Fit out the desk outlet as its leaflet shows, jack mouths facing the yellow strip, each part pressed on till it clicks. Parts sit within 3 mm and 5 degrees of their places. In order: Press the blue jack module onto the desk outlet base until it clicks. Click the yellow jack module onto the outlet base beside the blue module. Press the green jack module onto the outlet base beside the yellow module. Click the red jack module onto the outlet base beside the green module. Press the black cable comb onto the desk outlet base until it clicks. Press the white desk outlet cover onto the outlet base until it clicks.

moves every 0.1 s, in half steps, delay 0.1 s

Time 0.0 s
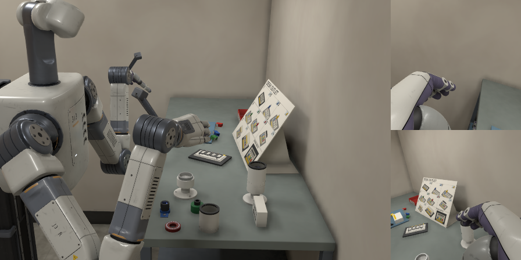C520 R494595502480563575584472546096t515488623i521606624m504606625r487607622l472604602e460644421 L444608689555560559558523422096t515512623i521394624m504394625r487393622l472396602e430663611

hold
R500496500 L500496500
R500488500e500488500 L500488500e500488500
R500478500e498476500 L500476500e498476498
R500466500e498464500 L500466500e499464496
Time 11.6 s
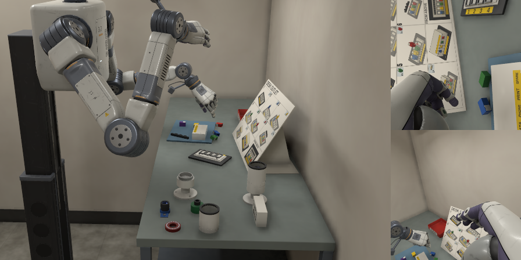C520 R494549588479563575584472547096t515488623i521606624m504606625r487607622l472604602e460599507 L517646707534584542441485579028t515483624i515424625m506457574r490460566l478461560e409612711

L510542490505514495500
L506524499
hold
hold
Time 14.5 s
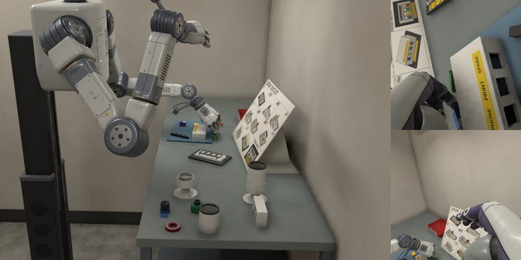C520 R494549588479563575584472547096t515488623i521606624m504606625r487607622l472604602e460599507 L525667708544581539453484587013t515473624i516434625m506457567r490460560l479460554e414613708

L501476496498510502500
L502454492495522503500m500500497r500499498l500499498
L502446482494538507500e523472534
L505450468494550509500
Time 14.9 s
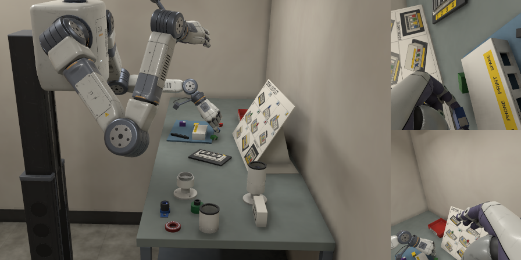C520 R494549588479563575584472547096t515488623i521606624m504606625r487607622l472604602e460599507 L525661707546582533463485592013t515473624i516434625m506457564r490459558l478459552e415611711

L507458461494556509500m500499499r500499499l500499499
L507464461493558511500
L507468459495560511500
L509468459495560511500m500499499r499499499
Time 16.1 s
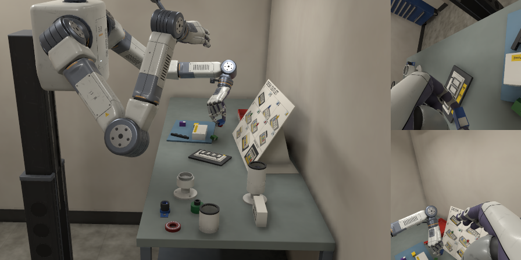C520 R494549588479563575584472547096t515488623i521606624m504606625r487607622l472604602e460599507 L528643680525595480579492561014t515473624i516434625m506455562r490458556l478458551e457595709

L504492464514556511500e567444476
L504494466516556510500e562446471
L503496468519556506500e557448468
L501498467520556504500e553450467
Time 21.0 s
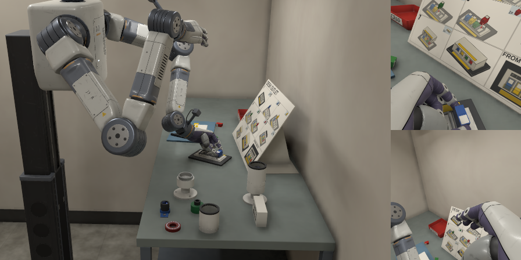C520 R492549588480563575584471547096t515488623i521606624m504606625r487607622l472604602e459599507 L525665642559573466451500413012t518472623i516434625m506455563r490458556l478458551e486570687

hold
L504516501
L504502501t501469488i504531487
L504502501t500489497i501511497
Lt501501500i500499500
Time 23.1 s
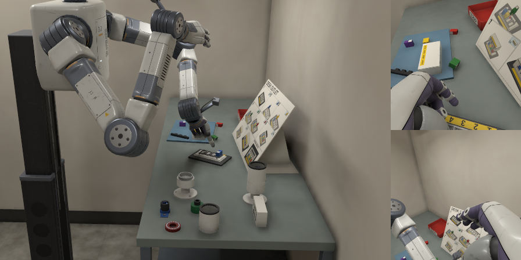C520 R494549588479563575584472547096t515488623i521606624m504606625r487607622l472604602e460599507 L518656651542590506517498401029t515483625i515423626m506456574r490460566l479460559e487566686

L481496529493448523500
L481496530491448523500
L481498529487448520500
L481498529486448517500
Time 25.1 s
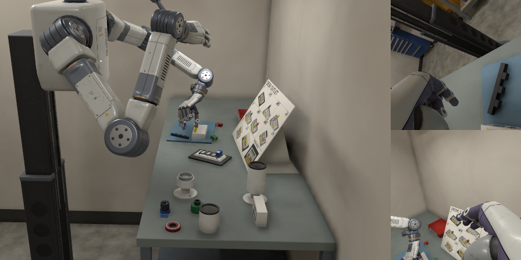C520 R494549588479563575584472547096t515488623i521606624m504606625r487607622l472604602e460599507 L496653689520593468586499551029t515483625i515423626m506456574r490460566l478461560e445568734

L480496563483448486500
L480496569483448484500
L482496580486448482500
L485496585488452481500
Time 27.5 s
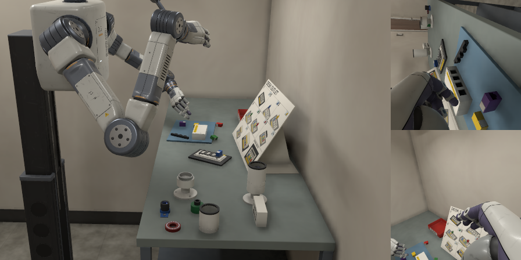C520 R493549588479563575584472547096t515488623i521606624m504606625r487607622l472604602e460599507 L492656734571570493511500599029t515483625i515423626m506456574r490460566l478461560e402573740

L519530496500498502500e510546482
L526536494e516558475
L524532495e518554475
L519528496e516544477
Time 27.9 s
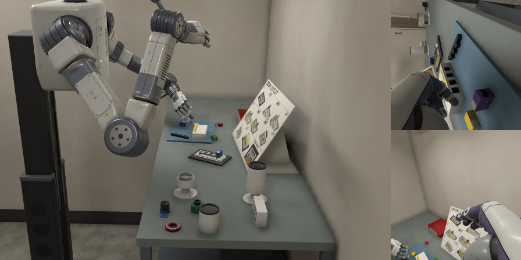C520 R494549588479563575584472547096t515488623i521606624m504606625r487607622l472604602e460599507 L496661733570571493510500600029t515483625i515423626m506456574r490460566l478461560e404581737

L515524497t500495500i500505500e517534481
L513520499t500494499i500506499m500500499e515524487
L511518498t500496500i500504500m500501500
Lt500492499i500508499m500500499r500500499l501500499
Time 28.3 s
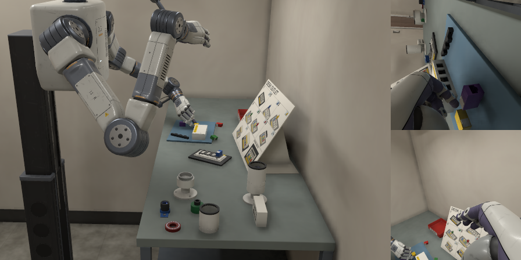C520 R493549588479563575584472547096t515488623i521606624m504606625r487607622l472604602e460599507 L499666732570571493510500600022t515479624i515428625m506456574r490460566l478461560e407588733

Lt500501500i500499500m500500501r500499500l501500500
L500500500t500501500i500499500
Lt500497500i500503500
Lt500496500i500504500
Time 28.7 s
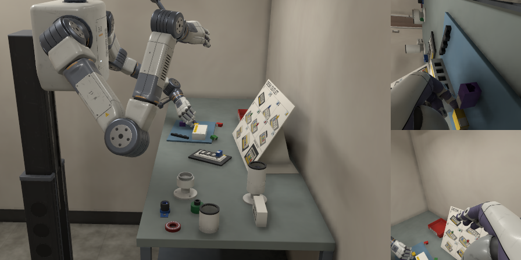C520 R494549588479563575584472547096t515488623i521606624m504606625r487607622l472604602e460599507 L500667732570571493510500600020t515478624i515428625m506456574r490460566l479461559e408589732

hold
Lt499500500i499500500
Lt501492498i501508498m500500498r500500499l500500499
Lt501483496i502516496m500500497r500500497l500500498
Lt502478493i503522493m500500497l501500497
Lm500500497r500500497
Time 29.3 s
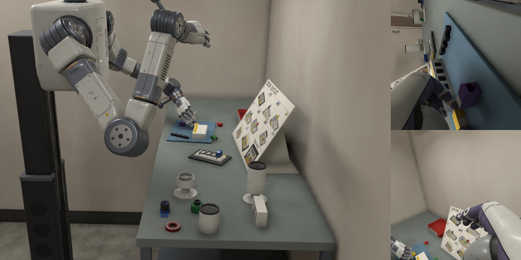C520 R494549588479563575584472547096t515488623i521606624m504606625r487607622l472604602e460599507 L500667732570571493510500600014t515473624i515433625m507456573r490460565l479461559e408589732

Lt502478493i503521493m500500497r500500497l501499497
Lm500500497
Lm500500497r500500497l500500498
Lm500500497r500500497l500500498
hold
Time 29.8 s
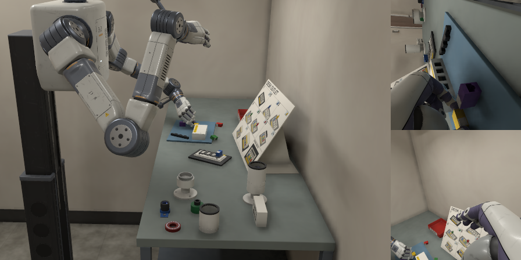C520 R494549588479563575584472547096t515488623i521606624m504606625r487607622l472604602e460599507 L500667732570571493510500600013t515472624i515433625m507456568r490460561l479460555e408589732

L500488498499496504500m500500497r500499497l500499498
L501466494500486508500
L505452487501474515500
L508452473499462522500m500499498r500499499l500499499
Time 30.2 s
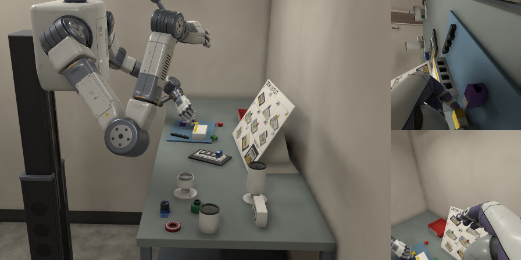C520 R494549588479563575584472547096t515488623i521606624m504606625r487607622l472604602e460599507 L500664732568573496505500600013t515472624i515433625m507456565r490459558l479460552e406586734

L513458462496454526500
L514468458494452527500e515416534
L514474458492452527500r499499499l500499499e532418530
L514478464488454524500e540430521
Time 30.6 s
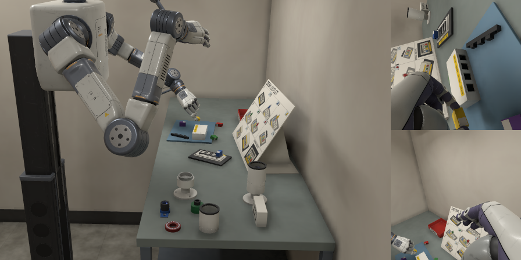C520 R493549588479563575584471547096t515488623i521606624m504606625r487607622l472604602e460599507 L502656725552584514475500597013t515472624i515433625m507455563r490458557l478459551e405571741

L513482468487458520500
L511482472488460518500
L509482471488462518500
L511482472486462517500
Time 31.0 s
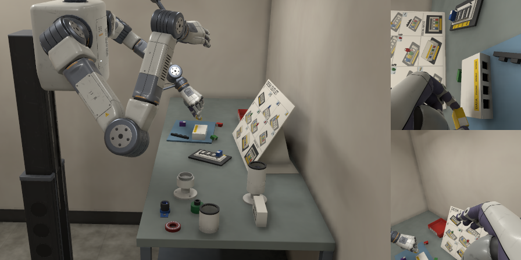C520 R494549588479563575584472547096t515488623i521606624m504606625r487607622l472604602e460599507 L503652719533592521446500584013t515472624i515433625m507455563r490458556l478458551e412559744

L511482472484460517500
L511482470482456516500
L513478468478454516500
L514478466476452515500
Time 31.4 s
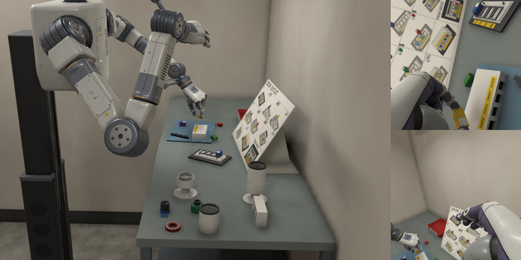C520 R494549588479563575584472547096t515488623i521606624m504606625r487607622l472604602e460599507 L505648712515597517424500565013t515472624i515433625m507455563r490458556l478458551e415558744

L512480466475450513500
L512480464473448510500
L510482463473450508500
L511484461472450508500
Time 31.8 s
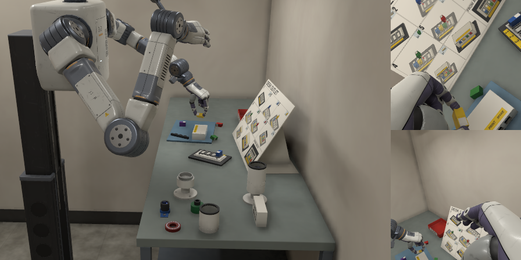C520 R494549588479563575584472547096t515488623i521606624m504606625r487607622l472604602e460599507 L507644704502600502406501535013t515472624i515433625m507455563r490458556l478458551e415562743

L511486459470450504500
L510488457471452502500
L511490453471452500500
L511492451472450496500e492554482
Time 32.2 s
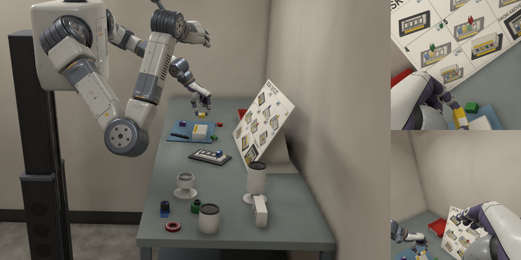C520 R494549588479563575584472547096t515488623i521606624m504606625r487607622l472604602e460599507 L509641695501598482400501500013t515472624i515433625m507455563r490458556l478458551e414568742

L510496449473450494500
L511498443473452492500
L511504435474450488500
L512508429474450486500
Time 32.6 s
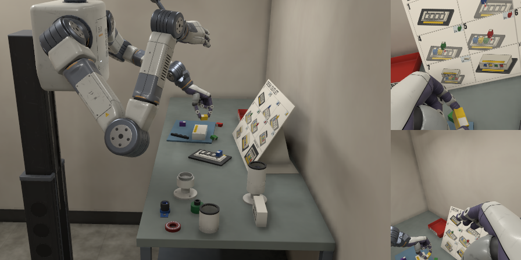C520 R494549588479563575584472547096t515488623i521606624m504606625r487607622l472604602e460599507 L511639683514593465407501464013t515472624i515433625m507455563r490458556l478458551e412582736

L514518419477452484500
L517526407477452483500
L519534398480452481500e487620341
L520540394484452480500e489598331
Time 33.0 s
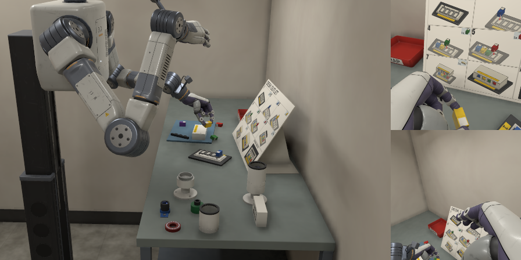C520 R494549588479563575584472547096t515488623i521606624m504606625r487607622l472604602e460599507 L515642667538583459425501434013t515472624i515433625m507455563r490458556l478458551e408609714

L517542405488460481500e491568348
L513542423491468484500e492544373
L508540455494482488500t501479493i504522493r500499500
L505534479497492495500
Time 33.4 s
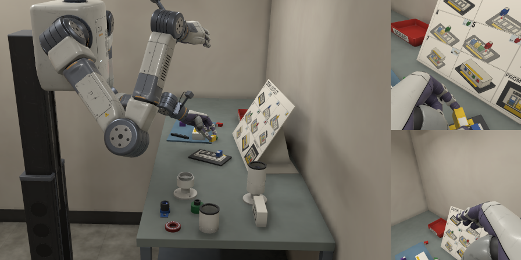C520 R494549588479563575584472547096t515488623i521606624m504606625r487607622l472604602e460599507 L519650647559572465449501414013t515472624i515433625m507455563r490458556l478458551e405625683

L501522494
hold
hold
hold
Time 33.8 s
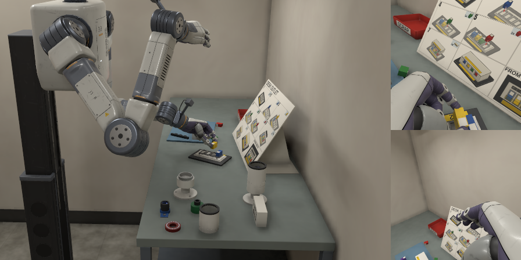C520 R494549588479563575584472547096t515488623i521606624m504606625r487607622l472604602e460599507 L520655645562571466452501412013t514472624i516433625m507455563r490457556l478458551e404626678

L500516500498494500500
L502530500494490501500
L500532498e505502495
L500524500e509498512
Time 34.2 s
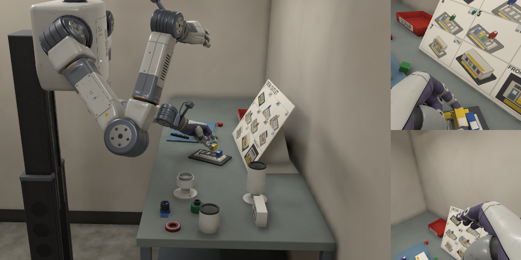C520 R494549588479563575584472547096t515488623i521606624m504606625r487607622l472604602e460599507 L520658644563570467455499411013t514472624i516433625m507455563r490457556l478458551e404627675

L500518502e506498512
L502514502
L500508500
Lt503479494
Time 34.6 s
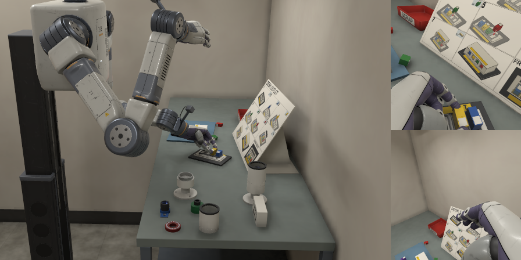C520 R494549588479563575584472547096t515488623i521606624m504606625r487607622l472604602e460599507 L520663645563570467456498410013t514472624i516433625m507455563r490457556l478458551e405626677

hold
hold
L500504500t504474491i503526490
L500508500t506462483i506537482l500500501
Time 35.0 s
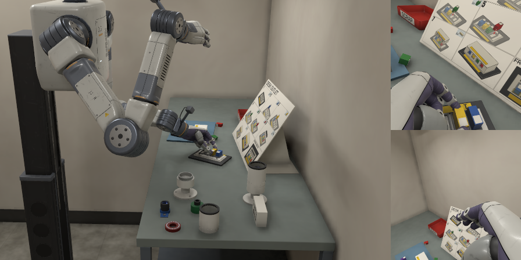C520 R494549588479563575584472547096t515488623i521606624m504606625r487607622l472604602e460599507 L520663644563570467456498410013t515472624i516434625m507455563r490457556l478458551e405626677

L500514498t506460481i507538481
L502522498t505459480i508539480
L502530498t505460481l501500500
L504534499
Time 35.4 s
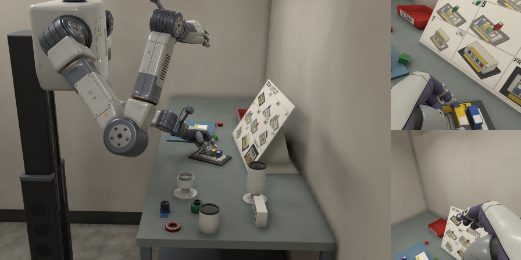C520 R493549588479563575584471547096t515488623i521606624m504606625r487607622l472604602e459599507 L520663644564569467455499411012t516471624i516433625m507455563r490457556l478458551e405626677

L504534499
L504534499
hold
hold
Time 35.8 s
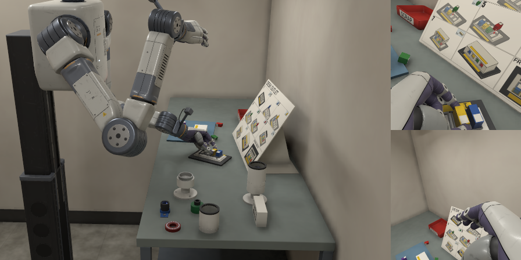C520 R492549588480563575584471547096t515488623i521606624m504606625r487607622l472604602e459599507 L520664644565568467455499411011t518471624i516433625m507455563r490457556l478458551e405626676

L504514501
L504500501t501469487i504532487
L504500501t500489497i501512497
Lt501501500i500499500
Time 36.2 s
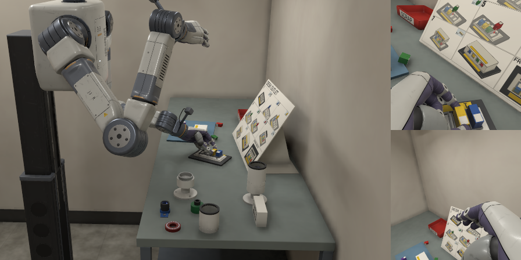C520 R493549588480563575584471547096t515488623i521606624m504606625r487607622l472604602e459599507 L520663644564569467455499411012t517471624i516433625m507455563r490457556l478458551e405627676

Lt501503500i499497500
Lt502504500i500495500
Lt500509500i500492500m500501505r500502503l501502502
Lt498508500i499493500m500502507r500501503l500501503
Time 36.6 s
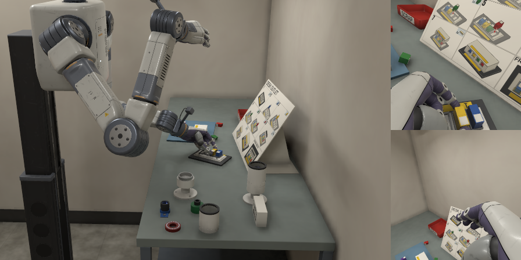C520 R493549588479563575584471547096t515488623i521606624m504606625r487607622l472604602e460599507 L520664644563570467455498411017t517475624i516430625m507455563r490457556l478458551e405627676

L500500500t498505500i499498500m500502508r500502506l501502505
L500496502500502502500m499500506r500501503l500501503
L501476506503510507500t499500500m499499504r500500502l501502503e511494531
L503456513505520513500t499497500i500503500m500499503r500501505l500501504e522488558
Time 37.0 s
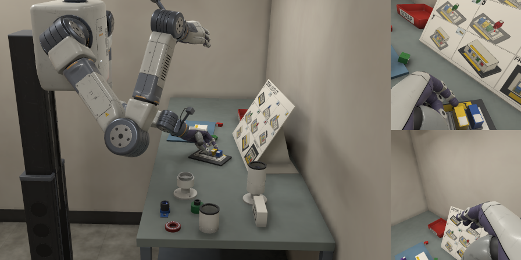C520 R494549588479563575584472547096t515488623i521606624m504606625r487607622l472604602e460599507 L520663644563570467455498411026t516482624i515425625m507457571r490459562l479460556e405626676

L507456524507534522500t500489499i501509499m500500501r500501503l500500503e535476588
L509466535508546527500t500497500i500502500m500500501r500501503l500500502
L509476541512550527500t501486497i501514497m500500499r500500499l501500500
L509484541517550526500t499504501i499497501m500500501r500500501l501500501
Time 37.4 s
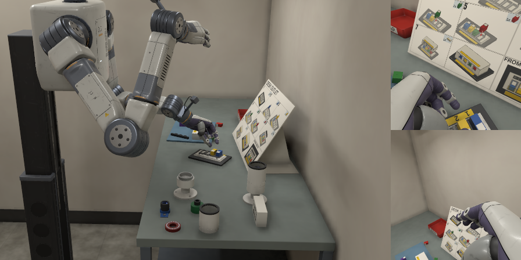C520 R494549588479563575584472547096t515488623i521606624m504606625r487607622l472604602e460599507 L521656649544580458437495423016t516475624i516431625m506457574r490460565l478461559e412622693

L508488539519552527500
L508488539519552525500t499508502
L508490539519550523500
L508490537522550519500
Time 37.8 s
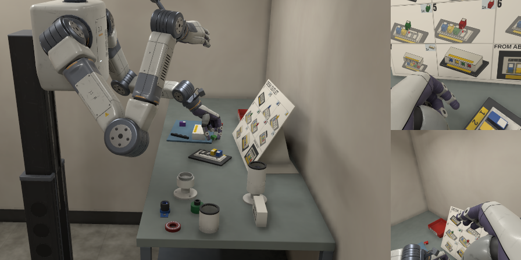C520 R494549588479563575584472547096t515488623i521606624m504606625r487607622l472604602e460599507 L521653657512591460414489450020t515478624i515429626m506457574r490460566l479461560e424610711

L507490534525550518500
L507490534525550516500
L507490534526550512500
L505490534526552510500
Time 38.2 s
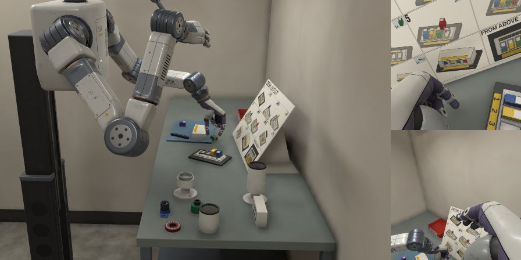C520 R494549588479563575584472547096t515488623i521606624m504606625r487607622l472604602e460599507 L522651666488596477403484481022t515479625i515428626m506457575r490460566l479461560e434599719

L503490531529552509500
L503492531529552507500
L503492533528550502500
L501492533529550500500
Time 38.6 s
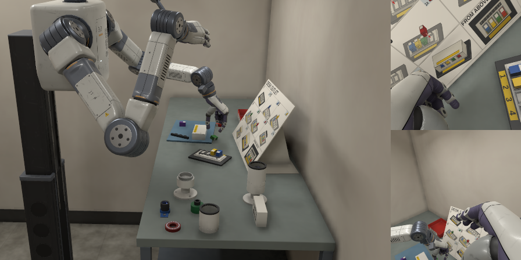C520 R494549588479563575584472547096t515488623i521606624m504606625r487607622l472604602e460599507 L522649674478598503403478514022t515479625i515428626m506457575r490460566l479461560e441592722

L499492531527552498500
L499496533527552498500
L498502534528552494500
L498512536526548494500
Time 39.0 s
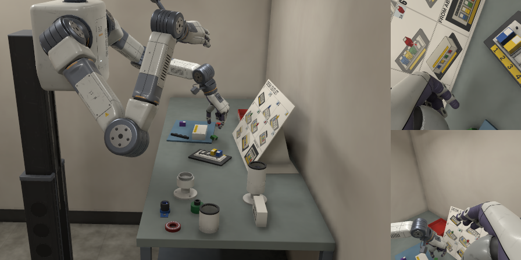C520 R494549588479563575584472547096t515488623i521606624m504606625r487607622l472604602e460599507 L523648681486594530414473544022t515479625i515428626m506457575r490460566l479461560e442587725

L498524528518536494500
L499530520509520496500
L500522510
hold
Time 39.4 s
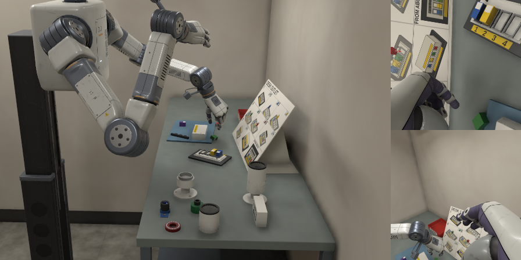C520 R494549588479563575584472547096t515488623i521606624m504606625r487607622l472604602e460599507 L523652688500589545427469561022t515479625i515428626m506457575r490460566l479461560e440585728

L500502500500500500500
hold
L498504500
L499518506
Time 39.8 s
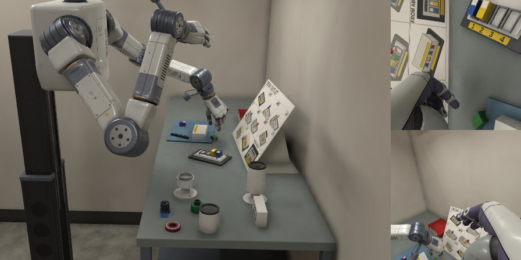C520 R494549588479563575584472547096t515488623i521606624m504606625r487607622l472604602e460599507 L523653689501589545428469562022t515479625i515428626m506457575r490460566l479461560e440586728

L499536512e500502498
L501544515500502500500
L501540515
L499536512
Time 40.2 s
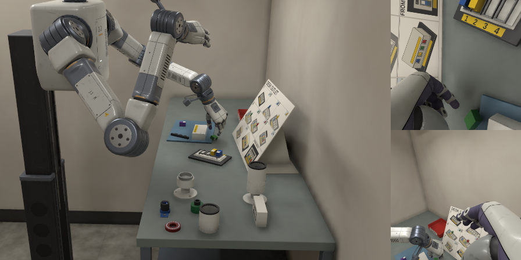C520 R494549588479563575584472547096t515488623i521606624m504606625r487607622l472604602e459599507 L523660691501589545428469562022t515479625i515428626m506457575r490460566l479461560e440586727

L500528510t500498500i500502500
L500522508t501492499i501508499m500500499r500500499l500500499
L500520508t500495500i500505500m500499500r500499500l500500499
Lt501491498i501509498m500500499r500500499
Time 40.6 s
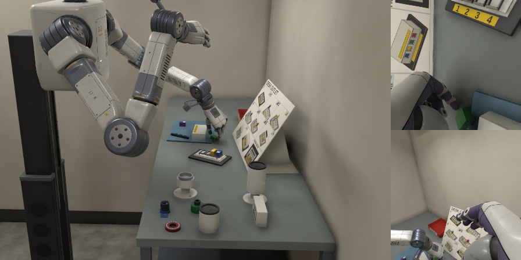C520 R494549588479563575584472547096t515488623i521606624m504606625r487607622l472604602e459599507 L523666693501589545428469562015t515475624i516432625m506457574r490460566l479461559e440588726

L500504502t500501500i499500500m500500501r500500501
Lt500501500l500500501
Li500498501
Lt500492498i501508498m500500498r500500499l500500499
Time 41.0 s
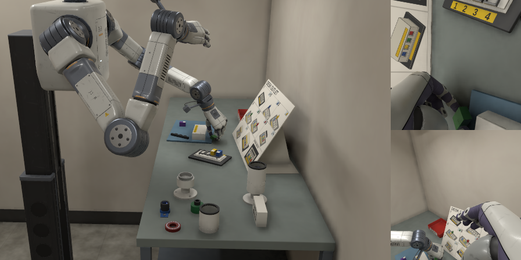C520 R494549588479563575584472547096t515488623i521606624m504606625r487607622l472604602e459599507 L523667694501589545428469562013t515473624i515434625m506457575r490460566l479461560e440589726

Lt501483496i502517495m500500497r500500497l501500497
Lt500497500i500504500m500499500r500500499l501500500
Lt500498500i500502500m500500501
Lt501490497i502511497m500500499r500500499l500499499
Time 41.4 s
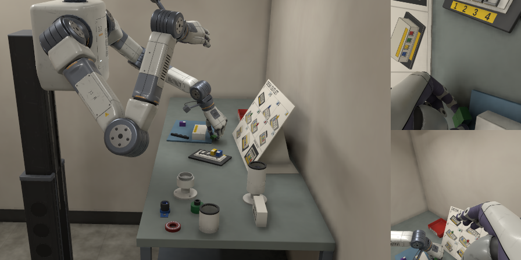C520 R494549588479563575584472547096t515488623i521606624m504606625r487607622l472604602e459599507 L523667694501589545428469562008t515470624i515437625m506456573r490460565l479461558e440589726

Lt502481493i503519492m500500497r500500497l500500497
Lt502480493i503519492m500500497
Lt502479493i503520492m500500497r500500497l501500498
Lm500500497r500500497l501499498
